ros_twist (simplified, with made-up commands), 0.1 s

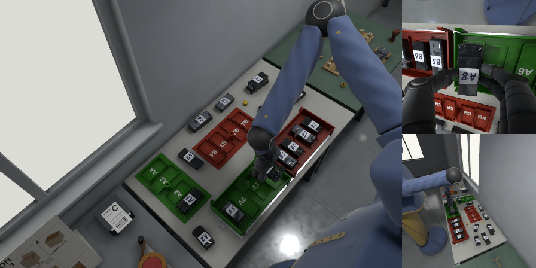R 509 -146 105, 4 -23 -97, -12 96 -24, 47, tips 0 -35 176, 15 34 178, -15 35 178. Base. Camera 153 425 1402, 44 -31 -84, -64 -76 -6

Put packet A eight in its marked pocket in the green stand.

twist: {linear: {x: 0.002, y: -0.009, z: -0.076}, angular: {x: 0.00, y: 0.00, z: 0.00}}
gripper: {position: 0.032}
thumb: {thumb_x: 0.000, thumb_y: 0.000, thumb_z: 0.000}
index: {index_x: 0.000, index_y: 0.000, index_z: 0.000}
middle: {middle_x: 0.000, middle_y: 0.000, middle_z: 0.000}
cmd_vel: {linear: {x: 0.000, y: 0.000}, angular: {z: 0.00}}
